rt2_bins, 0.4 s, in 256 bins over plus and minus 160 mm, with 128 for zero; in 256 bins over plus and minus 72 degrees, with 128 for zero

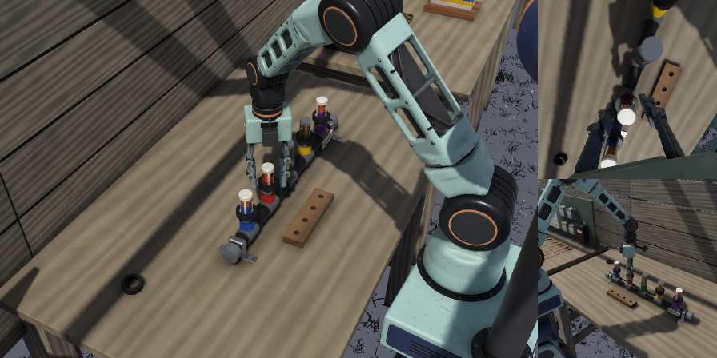R 495 -104 111, 1 0 -100, -78 -63 0, 53. Base. Camera -74 765 1004, 41 -63 -65, -84 -54 -1

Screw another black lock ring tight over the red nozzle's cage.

0 128 128 129 128 128 218 157 128 128 128
